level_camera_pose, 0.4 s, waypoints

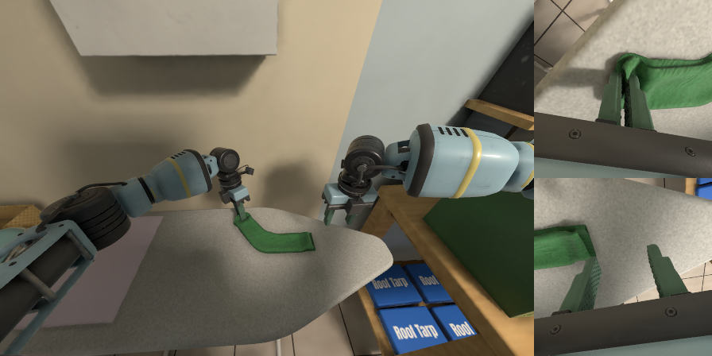R 198 409 304, 0 100 0, 100 0 8, 52. L -88 497 388, 18 95 -23, 59 -30 -75, 6. Base. Head 2 40. Camera 1391, 0 65 76, 100 0 0
R550602326500600500600500508052 L478624347518595477559470425006 B500500500 E500500

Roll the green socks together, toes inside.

R550602326499600500600501508052 L479622346511598485561482423007 B500499500
